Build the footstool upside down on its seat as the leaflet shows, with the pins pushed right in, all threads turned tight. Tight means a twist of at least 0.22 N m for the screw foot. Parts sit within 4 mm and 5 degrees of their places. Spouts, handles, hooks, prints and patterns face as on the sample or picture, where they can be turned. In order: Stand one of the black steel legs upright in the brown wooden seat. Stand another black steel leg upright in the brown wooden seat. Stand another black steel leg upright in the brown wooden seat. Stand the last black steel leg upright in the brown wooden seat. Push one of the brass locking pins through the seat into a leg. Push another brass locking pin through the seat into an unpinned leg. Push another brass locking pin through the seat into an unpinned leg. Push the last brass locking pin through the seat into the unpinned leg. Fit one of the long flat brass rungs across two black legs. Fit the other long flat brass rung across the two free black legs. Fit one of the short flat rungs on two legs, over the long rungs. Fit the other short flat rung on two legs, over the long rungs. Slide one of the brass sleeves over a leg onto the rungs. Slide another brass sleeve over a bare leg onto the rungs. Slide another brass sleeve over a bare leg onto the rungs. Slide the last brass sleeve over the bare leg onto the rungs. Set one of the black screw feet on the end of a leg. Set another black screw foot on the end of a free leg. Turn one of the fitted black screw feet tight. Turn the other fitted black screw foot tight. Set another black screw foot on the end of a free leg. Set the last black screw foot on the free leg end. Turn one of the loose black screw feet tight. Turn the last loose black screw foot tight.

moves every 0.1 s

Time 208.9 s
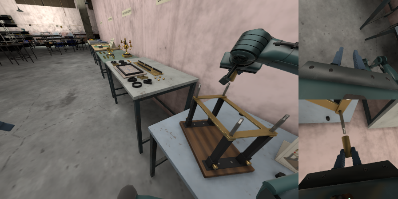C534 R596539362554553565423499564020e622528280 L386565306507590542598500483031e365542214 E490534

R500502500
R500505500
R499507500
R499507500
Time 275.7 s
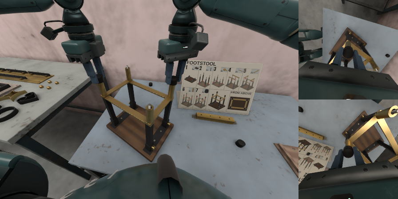C542 R521549328499600500405499468031e585512294 L454549331500600500530500596030e393502287 E508542

R500500500500561500500 L500500501500561500500
R500500500500563500500e500488495 L500500500500563500500e497509505
R500500500500564500500 L500500500500563500500
R500500500500563500500e499486493 L500500500500563500500
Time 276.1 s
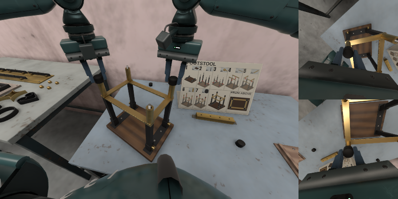C542 R521549328499600500416499554031e585508291 L455550331500600500593500538030e393506290 E508542

R500500500500563500500 L500500500500563500500e499508504
R500500501500563500500 L500500500500563500500
R501500501500563500500e498487493 L500500500500563500500
R501500500500563500500 L500500500500563500500
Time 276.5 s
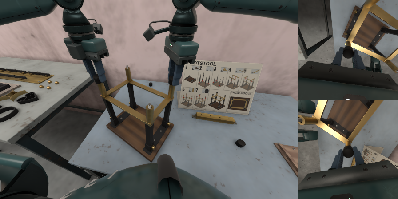C542 R521549328498600500489500599031e584502288 L455550331500600500587500451030e392510292 E508542

R501500500500563500500e496485491 L500500500500563500500e499507504
R501500500500563500500 L501500500500563500500
R501500500500563500500e494484491 L501500500500563500500e500506503
R501500500500563500500 L500500500500563500500
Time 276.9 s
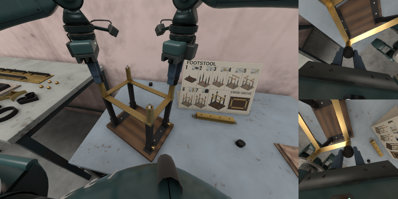C542 R521549328498600500571501571031e583496285 L455550331500600500516500401030e392513294 E508542

R501500500500563499500e492483490 L500500499500563500500
R501500500500563499500 L500500499500563500500
R501500500500563499500e489483489 L500500499500563500500e499507503
R501500500500563499500 L500500500500563500500
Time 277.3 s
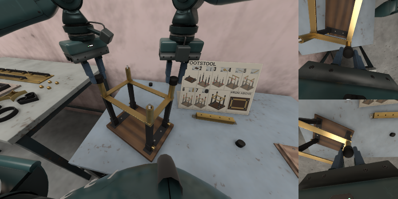C542 R521549328498600500599502489031e580490281 L455550331500600501433500425030e392516295 E508542

R501500499500563499500 L499500500500564500500e500505502
R501500499500563499500e492491493 L499500500500563500500
R501500500500563499500e497497498 L499500500500563500500
R500500500500563499500e498499500 L500500500500563500500
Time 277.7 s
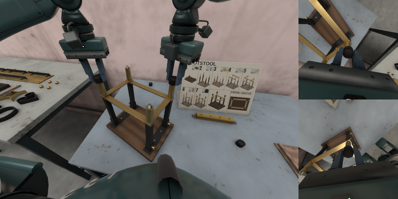C542 R521549328498600500563501422031e577486278 L455550331500600501400500495030e392518296 E508542

R500500500500563499500 L500500500500563500500
R500500499500549499500 L500500500500550500500
R501500500500526499500 L499500500500526500500
R501500500
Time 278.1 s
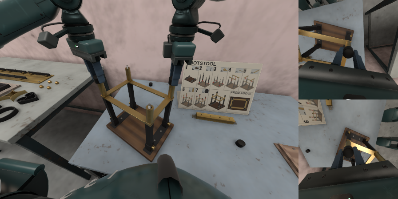C542 R521549328498600500500500400031e575484277 L454550331500600500419500559030e392521297 E508542

hold
L500500500
R501500500500499499510 L500500500500500500510
R501500500500500499508 L500500500500500500509
hold
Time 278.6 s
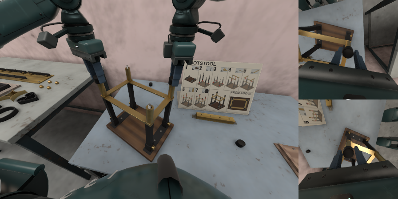C542 R521549328499600500500500400039e575484276 L454550331500600500419500559039e392521297 E508542

R499500500500500500500
R499500500500486500500e509511509 L500500500500487500500
R499500500500462500500 L500500500500463500500
R500500500500445500500 L501500500500444500500e500492497
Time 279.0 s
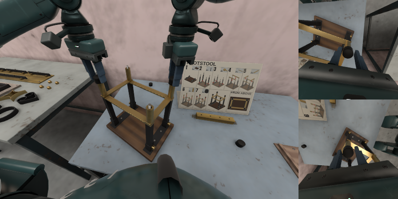C542 R521549328499600500513500401039e578488280 L454550331500600501412500548039e392521297 E508542

R500500500500439500500 L501500500499438500500
R500500500500437500500 L500500500500437500500
R500501500499437500500e508517511 L500501500500437500500e501492495
R500500500499437500500 L500500500500437500500
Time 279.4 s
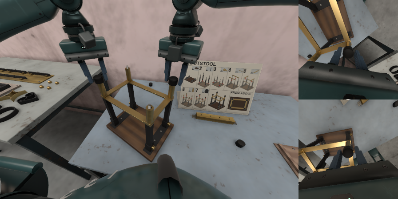C542 R521549328499600500590501456039e582495284 L455550331500600501412500453039e391518296 E508542

R499500500500437500500e504514508 L501499500500437500500
R500500501500437500500 L501500500499437500500
R500500500500437500500e503509505 L501500500499437500500e501491496
R500500500500437500500 L500500501500437500500
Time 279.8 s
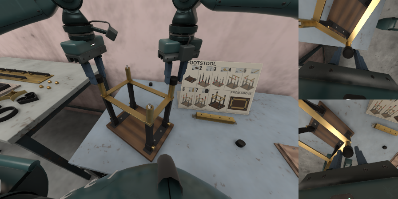C542 R521549328498600500590501543039e584501287 L455550331500600500482500402039e392514294 E508542

R499500500500437500500e502510506 L500499501500437500500
R499501500500437500500 L500500500500437500500
R499500500500437500500e502512506 L500500500500437500500e501491495
R500500499500438500500 L500500500500438500500
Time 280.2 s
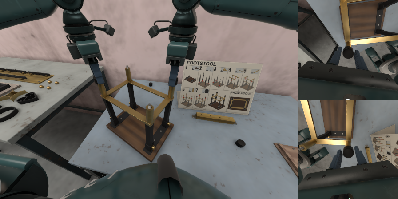C542 R521549328498600500523500597039e585506290 L455550331500600500566501425039e392511293 E508542

R500500500500438500500e501512506 L500500501500437500500
R500500500500437500500 L499500500499437500500
R500500500500437500500e500511505 L499500500500437500500e501490495
R499501500500437500500 L499500500500437500500
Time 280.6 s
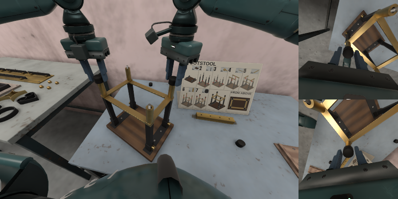C542 R521549328498600500438499579039e585511293 L455550331500600500600500504039e392508291 E508542

R499500500500437500500e499510505 L500500500500437500500
R500500500500437500500e500506502 L500500500500437500500
R500500500500437500500e501503501 L500500500500438500500e502489493
R501500500500437500500e501497498 L500500499500438500500
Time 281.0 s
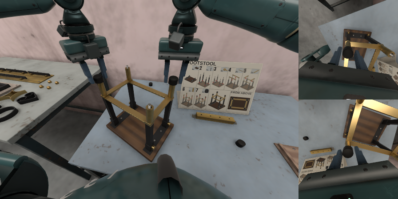C542 R521549328499600500401499512039e585514294 L454550331499600500568500573039e393504289 E508542

R500500500500437500500e501498499 L500499499500437500500
R500500500500451500495 L500500500500450500495
R500500500500474501500 L500500500500474500500
R500500500500493500495 L500500500500493500495
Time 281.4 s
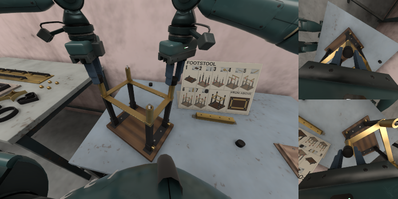C542 R521549328499600500421499439034e585514294 L454550331500600500496500600034e394501287 E508542

R500500500500500500495 L500500500500500500495
R500500499500500500495 L500500500500500500495
L500500500500500500495
R500500500500500500495
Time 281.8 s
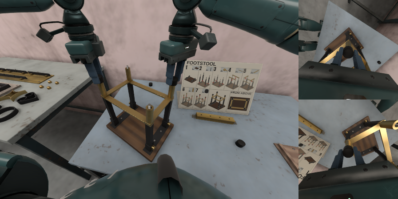C542 R521549328498600500422499438031e585514294 L454550331500600500496500600030e394501287 E508542

L500500500500501500495
R500500500500514500504 L500500500500514500500
R500500500500537500500e501492496 L500500500500537500500
R500500500500555500500 L500500501500555500504
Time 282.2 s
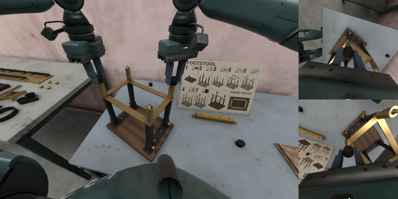C542 R521549328498600500406498467031e585513294 L454550331499600500529500596030e393502287 E508542

R500500500500562500500e500488495 L500500501500562500500e497509505
R500500500500563500500 L500500501500563500500
R500500500500563500500e499487494 L500500500500563500500
R500500500500563500500 L500500500500563500500e498509504
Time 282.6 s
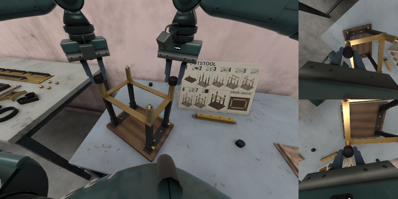C542 R521549328498600500415498553031e585509292 L455550331499600500593500537030e393506290 E508542

R500500500500563500500 L500500500500563500500
R500500500500563500500e497487494 L500500500500563500500e499508504
R500500500499563500500 L500500500500563500500
R500500500499563500500e496485493 L500500500500563500500e499507504
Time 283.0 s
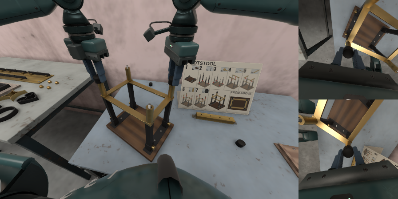C542 R521549328498600500489499599031e585503289 L455550331500600500587500451030e392510292 E508542

R501500500499563500500 L500500500500563500500
R501500500500563500500e495484491 L500500500500563500500
R501500500499563500500 L500500500500563500500e499507503
R501500500499563500500 L500500499500563500500
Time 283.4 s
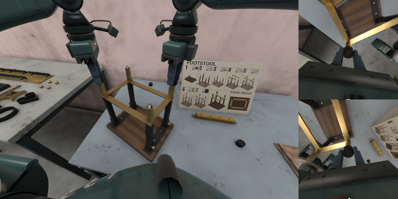C542 R521549328498600500571501571031e583497285 L455550331500600500516500401030e392513294 E508542

R501500500500563500500e493485491 L500500499500563500500
R500500500500563500500 L500500499500563500500
R500500500500563500500e490484490 L500500500500562500500e500506503
R501500500500563500500 L500500500500563500500
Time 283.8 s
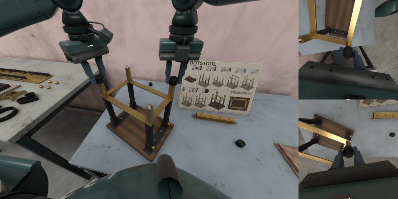C542 R521549328498600500599502489031e580491281 L455550331500600500433500426030e392516295 E508542

R501500500500563500500e488483488 L500500500500563500500e500505503
R501500500500563500500e491489492 L500500500500563500500
R500500500500563500500e495494496 L499500500500563500500
R500500500500563500500e498497498 L499500500500563500500
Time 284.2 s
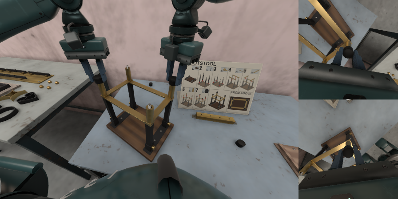C542 R521549328498600500563501422031e577486278 L455550331500600500400500495030e392519296 E508542

R500500500500563500500e499499499 L499500500500563500500
R501500500500549500500 L500500500500550500500
R501500500500525500500 L500500500500526500500
hold
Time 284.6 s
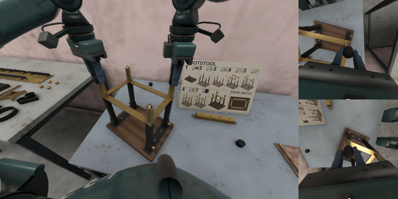C542 R521549328498600500501500400031e576485277 L455550331500600500419500559030e392521297 E508542

R500500500500501499500
hold
hold
R501500500500500500510 L500500500500500500510
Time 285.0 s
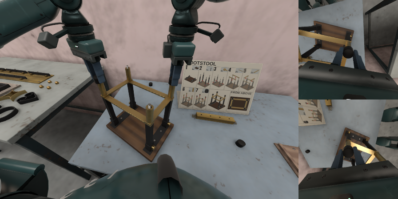C542 R521549328498600500500500400031e576485278 L454550331500600500419500559031e392521297 E508542

R501500500500500500508 L500500500500500500509
hold
hold
R499500500500492499500 L500500500500492500500
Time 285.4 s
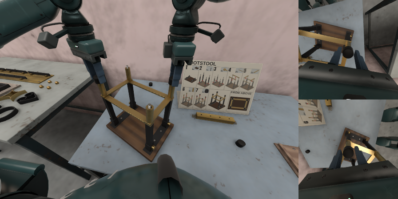C542 R521549328498600500501500400039e576485277 L454550331500600500418500558039e392521297 E508542

R500500500500470500500 L500500500500470500500
R500500500500449500500 L500500500500449500500e499494497
R500500500500439500500 L501500500500439500500
R499500499500437500500e510515511 L501500500500437500500e500491496
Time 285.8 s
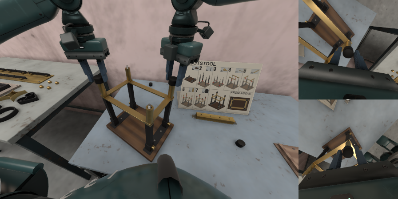C542 R521549328499600500566501425039e579490281 L455550331500600501400500491039e392520297 E508542

R500500500500437500500 L500501500499437500500
R500500500500438500500e507515509 L500500500500437500500
R500501500500438500500 L500500500500437500500e500492496
R499500500500437500500 L500500500500438500500
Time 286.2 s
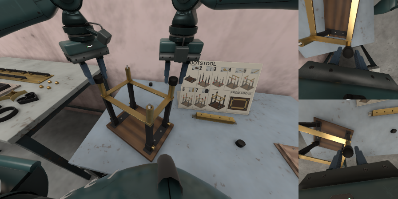C542 R521550328499600500600501504039e583497285 L455550331500600501445501417039e391516295 E508542

R499500500500437500500e504515509 L501500500500438500500
R500500501500437500500 L501500501499437500500e501492497
R500500500500437500500 L500500500499437500500
R500500500500437500500e502514508 L500500500500437500500
